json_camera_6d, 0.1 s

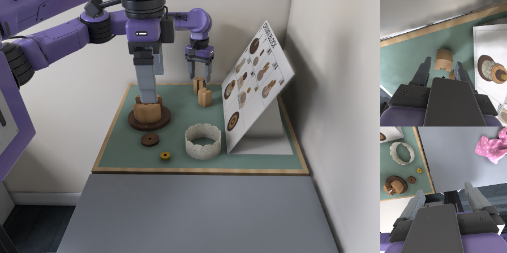R -69 -84 575, 3 80 59, -3 59 -80, 94. L 36 -189 1174, 3 80 60, 88 26 -39, 56. Base. Camera 614, -3 -81 -59
{"right": {"position": [-0.069, -0.084, 0.575], "rotation": [0.999, -0.004, -0.043, -0.032, 0.594, -0.804], "gripper": 0.094}, "left": {"position": [0.036, -0.189, 1.174], "rotation": [0.468, -0.538, 0.701, 0.883, 0.258, -0.391], "gripper": 0.056}, "base": [0.000, 0.000, 0.000]}

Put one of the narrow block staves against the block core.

{"right": {"position": [-0.070, -0.084, 0.574], "rotation": [0.999, -0.004, -0.043, -0.032, 0.594, -0.804], "gripper": 0.094}, "left": {"position": [0.037, -0.185, 1.177], "rotation": [0.467, -0.539, 0.701, 0.884, 0.257, -0.391], "gripper": 0.056}, "base": [0.000, 0.000, 0.000]}
